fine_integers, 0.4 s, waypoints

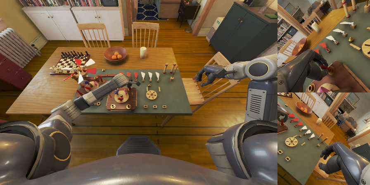R 413 -338 317, 0 1 -100, 98 17 0, 17, tips 15 31 125, 24 63 125, 6 63 125, -10 40 66, -21 39 60. L 555 75 90, 3 2 -100, -98 18 -3, 5, tips 15 -34 124, 24 -55 125, 5 -53 125, -10 -43 56, -22 -42 51. Base. Head 0 58. Camera 101 -1 712, 53 0 -85, 0 -100 0
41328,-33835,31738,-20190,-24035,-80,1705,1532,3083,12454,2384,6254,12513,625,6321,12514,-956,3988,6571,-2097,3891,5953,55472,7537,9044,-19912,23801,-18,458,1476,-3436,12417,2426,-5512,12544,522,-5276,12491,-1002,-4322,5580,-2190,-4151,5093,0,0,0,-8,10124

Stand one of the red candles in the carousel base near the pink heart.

41390,-33838,31736,-20193,-24038,-64,1688,1527,3091,12454,2445,6242,12511,622,6310,12508,-959,3997,6572,-2075,3924,5946,55449,7613,9256,-19926,23806,46,1687,1472,-2776,12416,2445,-6362,12555,486,-6160,12483,-1009,-4235,5773,-2172,-4101,5290,6,-4,-1,-8,10115
